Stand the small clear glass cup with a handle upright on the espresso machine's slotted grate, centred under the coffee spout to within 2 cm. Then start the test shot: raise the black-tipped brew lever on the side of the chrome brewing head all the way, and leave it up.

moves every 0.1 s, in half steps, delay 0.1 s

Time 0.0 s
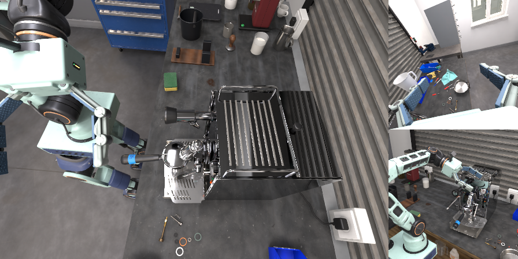C563 R447570266511540409401505490138e352551338

hold
Re499500490
Re498500473
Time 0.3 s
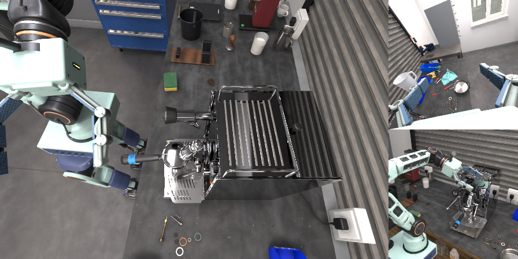C563 R447570267511540409401505490138e352551338

Re499502460
Re499502455
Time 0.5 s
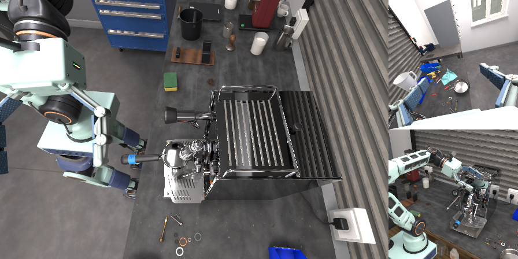C563 R447570267511540409401505490138e352551336

Re501502456
R502500501500500500460e503502460
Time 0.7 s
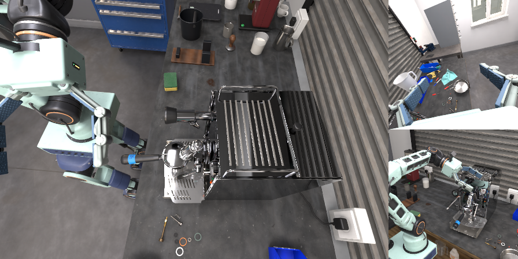C563 R447569267511540409401505490138e352551331

R508506510500498500460e505500473
R516510524499494502460e505498487
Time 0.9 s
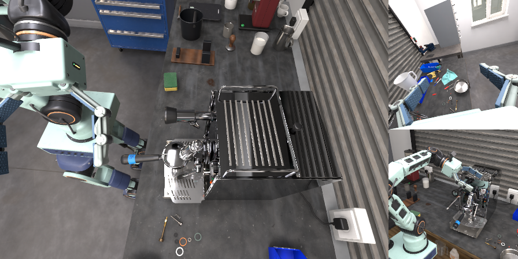C563 R447570267512540409401505490135e352551326

R532518545497488501460
R544526563497484501469
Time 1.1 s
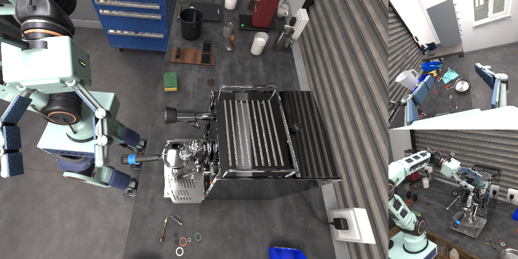C563 R449571270514540409401505487112e352551325

R553530576496482502500
R558534586498478503500
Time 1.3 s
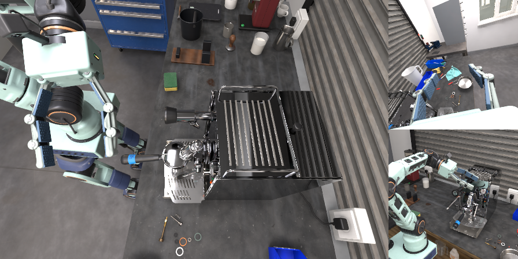C563 R454574277520538410402504480088e354550324

R561536588498476503500
R560536587499476502500
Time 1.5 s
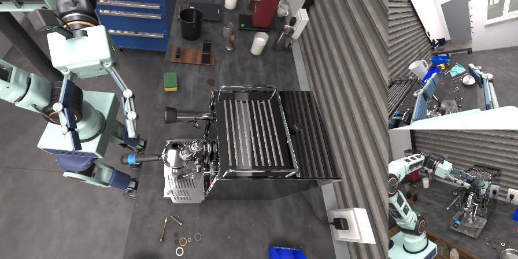C563 R461578287527537411404503472088e357549324

R560536587497478501500
R560536587496478502500e552480499
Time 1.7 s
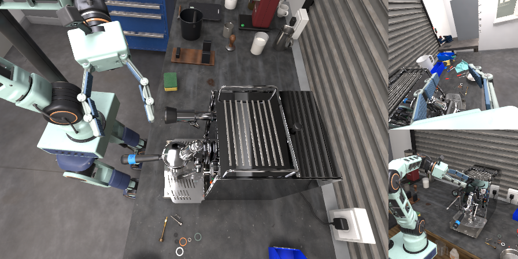C563 R467582296534536413407502464088e361547325

R561538588498476503500e558480497
R561538585499476502500e558482500
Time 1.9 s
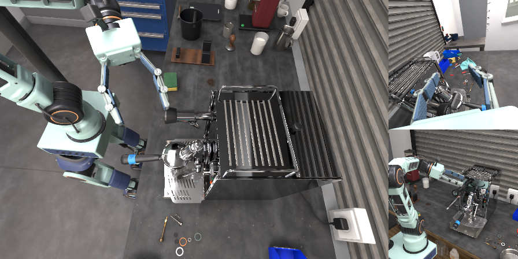C563 R473586306540535416410500457088e367545325

R561536585499474502500e560484505
R561536585496474502500e559486514
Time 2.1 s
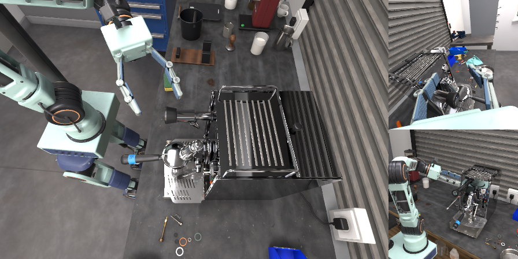C563 R480590315547535419414499449088e374543326

R564538585497474501500
R565540583499472502500
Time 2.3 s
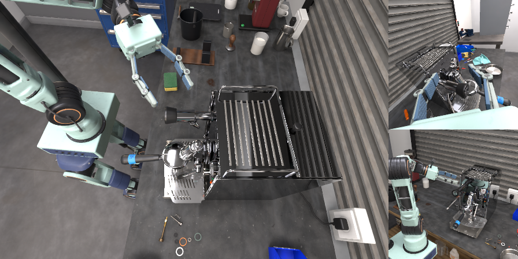C563 R486594324555534423419498441088e381541327

R566540581499470502500
R568542578497468501500
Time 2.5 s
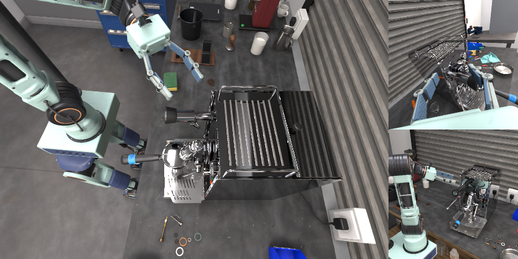C563 R493598333562534429425497434088e387540331

R572544571498466499500
R574546563500462500500
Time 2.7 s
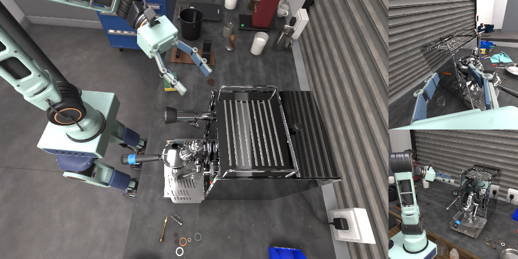C563 R501603342570533436433496425088e392539334

R570544547501460498500
R566542530502460497500
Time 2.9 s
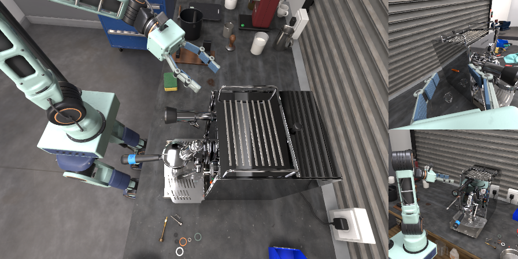C563 R509608348578533446444496417088e397539337

R562540516504460498500
R559538510504462498500
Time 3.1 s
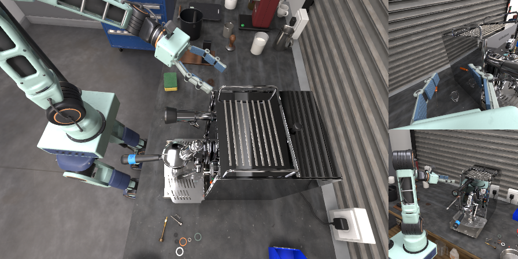C563 R516612351585532458456497410088e399539337

R552534506504464498500
R546532504503468499500
